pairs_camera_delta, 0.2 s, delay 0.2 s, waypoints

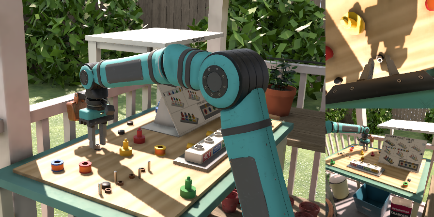R -214 113 1349, -2 96 27, -64 20 -74, 33. Base. Camera 517, 2 -96 -27

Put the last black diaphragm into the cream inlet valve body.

position x=+0 y=+1 z=+0 rotation rx=-0.2 ry=+0.1 rz=+0.1 grip=-22 | base forward=+0 left=+0 turn_left=+0.0
